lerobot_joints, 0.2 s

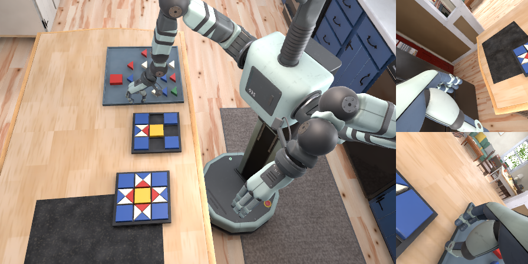R joints 135 15 -22 127 -4 32 5, 446 -382 50, 1 1 -100, 87 -49 0, 29, tips 13 18 105, 20 60 106, 5 60 106, -9 34 55. L joints 172 45 46 105 73 -26 -39, 474 282 412, -1 1 -100, -100 0 1, 81, tips 13 10 103, 18 -89 104, 3 -89 105, -11 -90 102. Torso joints 828. Base. Camera 760 390 1021, -38 -42 -82, -82 57 8
{"right_j1.pos": 134.7, "right_j2.pos": 14.9, "right_j3.pos": -22.4, "right_j4.pos": 127.5, "right_j5.pos": -4.2, "right_j6.pos": 32.4, "right_j7.pos": 5.1, "right_grip.pos": 36, "right_thumb_x.pos": 12.8, "right_thumb_y.pos": 18.4, "right_thumb_z.pos": 104.7, "right_index_x.pos": 19.7, "right_index_y.pos": 59.8, "right_index_z.pos": 105.8, "right_middle_x.pos": 5.4, "right_middle_y.pos": 59.7, "right_middle_z.pos": 105.6, "right_ring_x.pos": -8.8, "right_ring_y.pos": 34.0, "right_ring_z.pos": 55.4, "left_j1.pos": 171.9, "left_j2.pos": 44.9, "left_j3.pos": 46.0, "left_j4.pos": 104.5, "left_j5.pos": 73.0, "left_j6.pos": -26.0, "left_j7.pos": -38.5, "left_grip.pos": 100, "left_thumb_x.pos": 12.6, "left_thumb_y.pos": 10.3, "left_thumb_z.pos": 103.3, "left_index_x.pos": 17.8, "left_index_y.pos": -89.0, "left_index_z.pos": 104.3, "left_middle_x.pos": 3.4, "left_middle_y.pos": -89.5, "left_middle_z.pos": 105.3, "left_ring_x.pos": -10.6, "left_ring_y.pos": -90.1, "left_ring_z.pos": 102.1, "t1.pos": 827.7, "forward.pos": 0.0, "left.pos": 0.0, "turn_left.pos": 0.0}

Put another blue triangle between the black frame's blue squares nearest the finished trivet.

{"right_j1.pos": 136.9, "right_j2.pos": 24.4, "right_j3.pos": -32.8, "right_j4.pos": 123.8, "right_j5.pos": -14.6, "right_j6.pos": 29.6, "right_j7.pos": -10.5, "right_grip.pos": 36, "right_thumb_x.pos": 12.6, "right_thumb_y.pos": 17.7, "right_thumb_z.pos": 104.7, "right_index_x.pos": 19.6, "right_index_y.pos": 59.8, "right_index_z.pos": 105.8, "right_middle_x.pos": 5.5, "right_middle_y.pos": 59.6, "right_middle_z.pos": 105.6, "right_ring_x.pos": -8.8, "right_ring_y.pos": 34.0, "right_ring_z.pos": 55.5, "left_j1.pos": 172.8, "left_j2.pos": 44.9, "left_j3.pos": 46.0, "left_j4.pos": 104.5, "left_j5.pos": 73.0, "left_j6.pos": -26.0, "left_j7.pos": -38.6, "left_grip.pos": 100, "left_thumb_x.pos": 12.6, "left_thumb_y.pos": 10.3, "left_thumb_z.pos": 103.3, "left_index_x.pos": 17.8, "left_index_y.pos": -89.0, "left_index_z.pos": 104.3, "left_middle_x.pos": 3.4, "left_middle_y.pos": -89.5, "left_middle_z.pos": 105.3, "left_ring_x.pos": -10.6, "left_ring_y.pos": -90.1, "left_ring_z.pos": 102.1, "t1.pos": 827.7, "forward.pos": 0.0, "left.pos": 0.1, "turn_left.pos": 0.0}
